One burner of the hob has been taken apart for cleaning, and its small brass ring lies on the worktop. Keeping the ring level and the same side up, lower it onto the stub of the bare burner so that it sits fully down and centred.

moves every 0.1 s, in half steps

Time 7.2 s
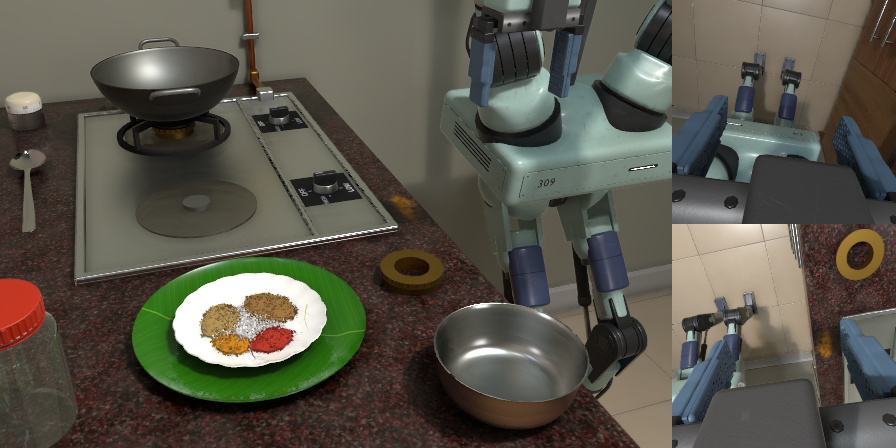C530 R554568441500600500405500470094e552509516 L637554470500600500405500470094e668508537

hold
R494506498500506500500
R487516494500514500500
R475530488500526500500
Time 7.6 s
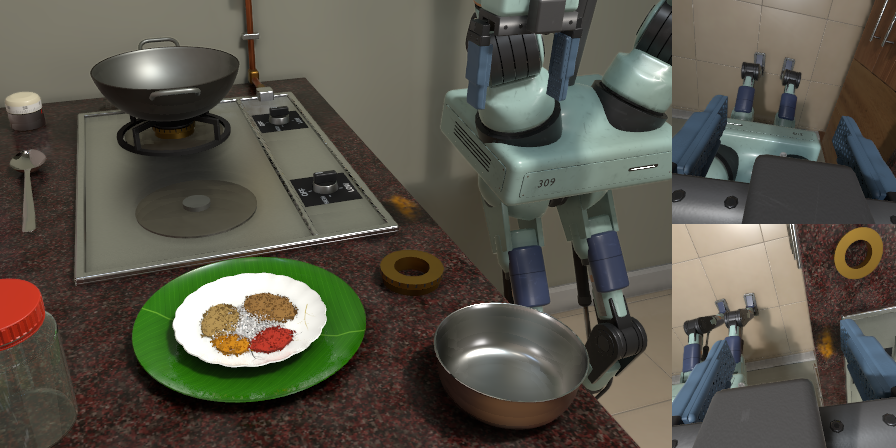C530 R553569440500600500404500474094e552509515 L637554470500600500405500470094e668508537

R464542482500538500500
R455554477500546500500
R448562473500550500500
R444566472500550500500
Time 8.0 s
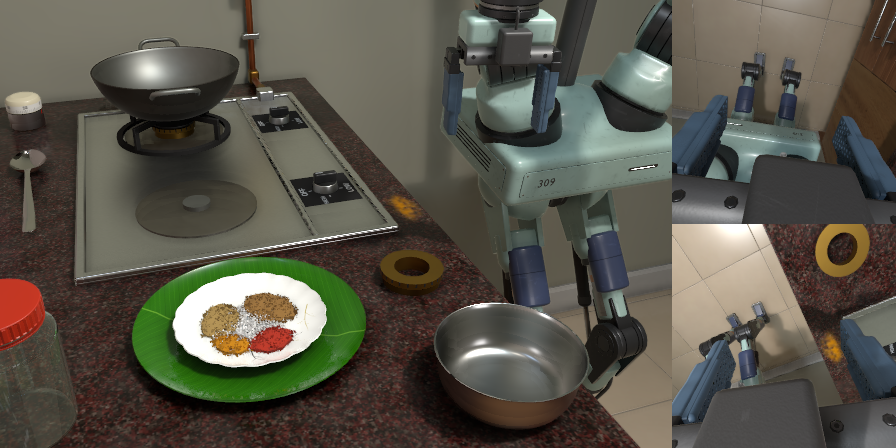C530 R546578437500600500400500498094e552511512 L637554470500600500405500470094e668508537

R440568471500550500500
R440570471500550500500
R440572471500552500500
R444574470500552500500
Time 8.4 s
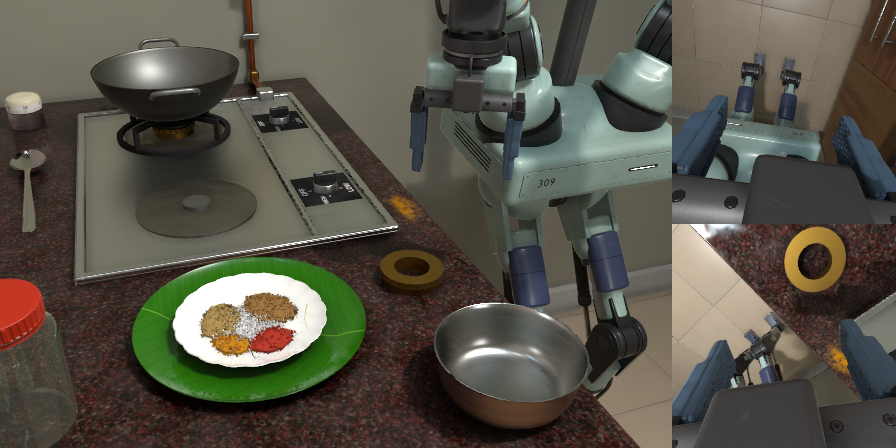C530 R538588432500600500403500522094e550515505 L637554470500600500405500470094e668508537

R446574472499552502500
R450574474499550502500
R453574477499550502500
R458570480500546500500
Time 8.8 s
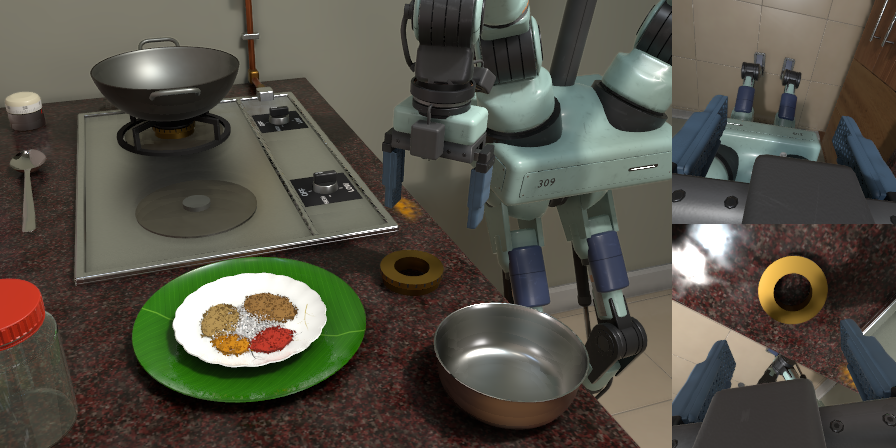C530 R528601428500600501414500552094e548520497 L637554470500600500405500470094e668508537

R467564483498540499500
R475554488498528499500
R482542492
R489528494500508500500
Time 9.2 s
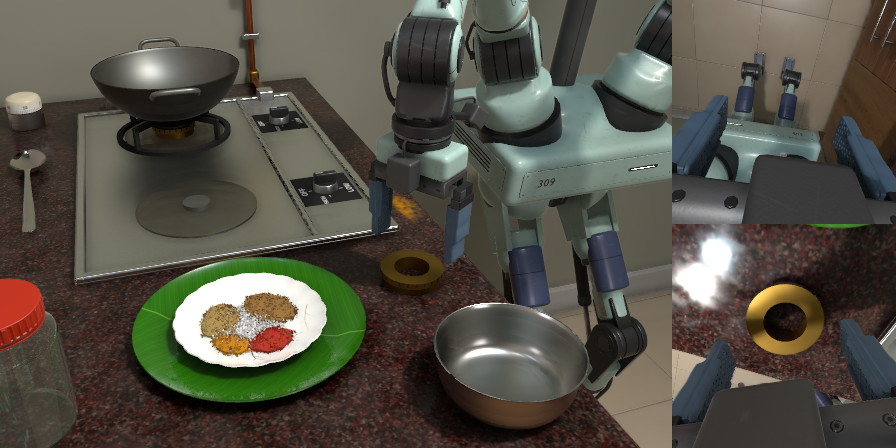C530 R524609426500600500423500564094e547525493 L637554470500600500405500470094e668508537

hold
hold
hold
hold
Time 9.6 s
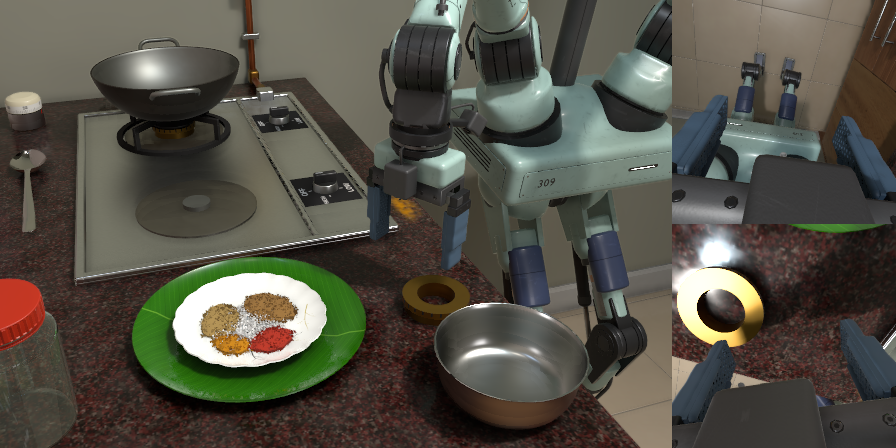C530 R524611425500600500424500565094e547525492 L637554470500600500405500470094e668508537

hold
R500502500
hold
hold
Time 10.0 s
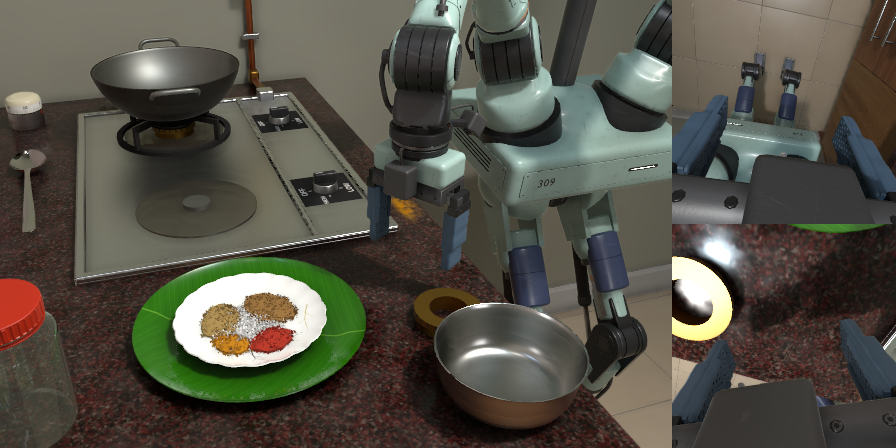C530 R524611425500600500424500565094e547526492 L637554470500600500405500470094e668508537

R504500487500492500500
R511500472500486500500
R519500452500476500500
R526502437500470500500
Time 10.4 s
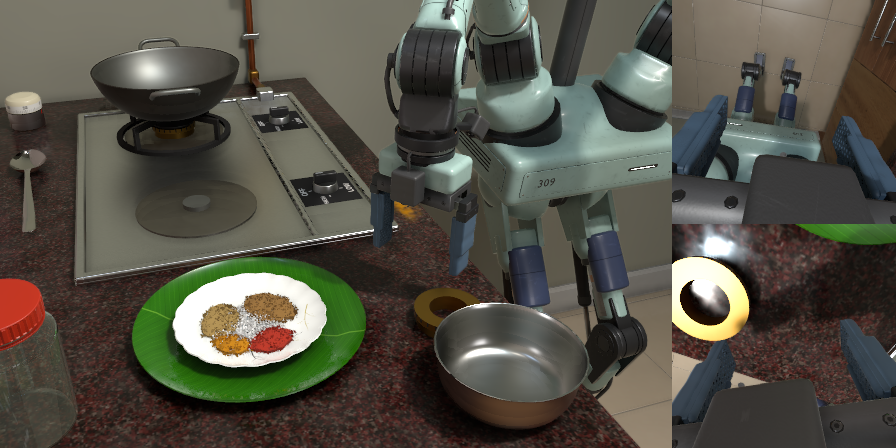C530 R526611421500600500419500559094e547528489 L637554470500600500405500470094e668508537

R528506431500466500500
R527512433500466500500
R523524448500470500500
R514536469500474500500
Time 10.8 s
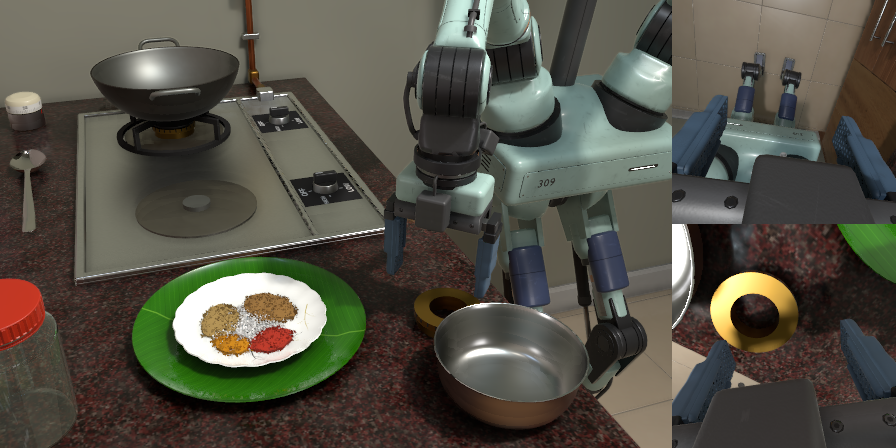C530 R530613411500600501410500543094e548536482 L637554470500600500405500470094e668508537

R507542485
R502540494
R501532498
R500528500500498500460
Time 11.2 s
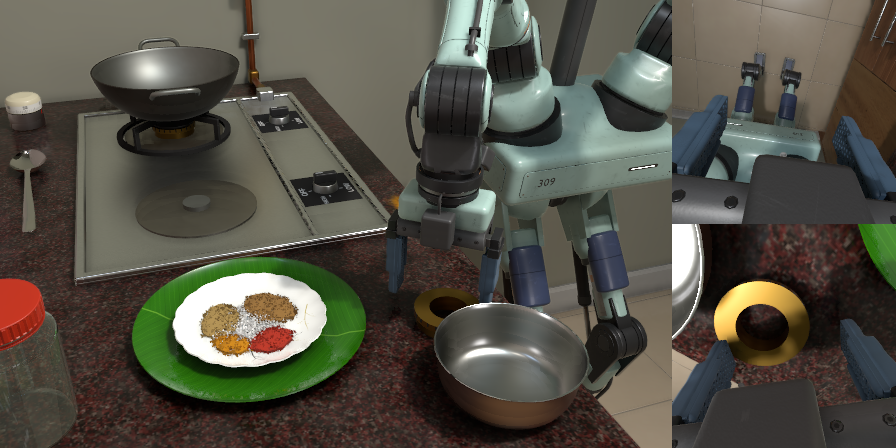C530 R530617410501600499407501538091e548538480 L637554471500600500405500470094e668508537

R500528500502500501460
R492528504505500504460
R494530505505502504460
R499530504506500502463
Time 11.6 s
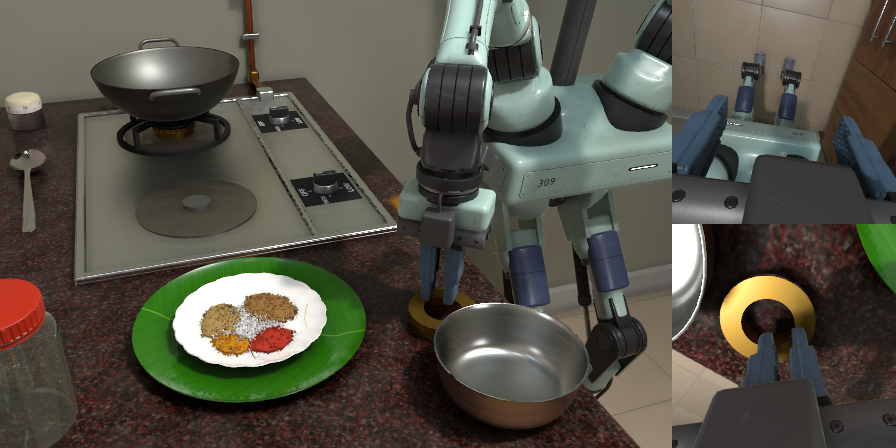C530 R530616409500600498407501538015e548538480 L637554471500600500405500470094e668508537

hold
R499528504504500499500
R499520504
R499508504
